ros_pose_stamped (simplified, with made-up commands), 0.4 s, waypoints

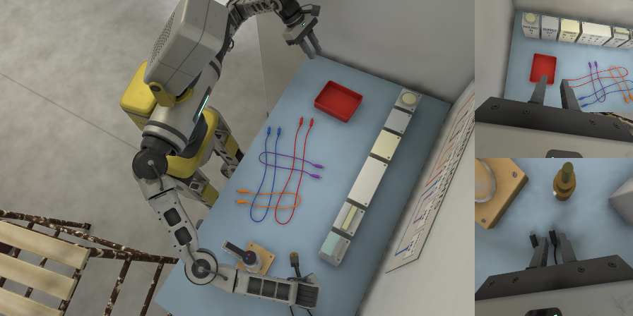R 508 -339 23, -15 14 -98, 68 74 0, 24. L 334 360 284, 59 -19 -79, -31 -95 0, 27. Base. Camera 525 -426 1274, -27 32 -91, 92 37 -14
right_pose: {position: {x: 0.5077, y: -0.3393, z: 0.0225}, orientation: {x: -0.362, y: -0.926, z: -0.037, w: 0.097}}
right_gripper: {position: 0.0238}
left_pose: {position: {x: 0.3339, y: 0.3604, z: 0.2845}, orientation: {x: 0.934, y: -0.148, z: 0.322, w: 0.050}}
left_gripper: {position: 0.0269}
base: {forward: 0.0000, left: 0.0000, turn_left: 0.000}

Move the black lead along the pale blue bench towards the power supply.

right_pose: {position: {x: 0.5075, y: -0.3382, z: 0.0156}, orientation: {x: -0.362, y: -0.927, z: -0.037, w: 0.097}}
left_pose: {position: {x: 0.3339, y: 0.3604, z: 0.2844}, orientation: {x: 0.934, y: -0.147, z: 0.322, w: 0.050}}
base: {forward: -0.0001, left: 0.0000, turn_left: 0.000}
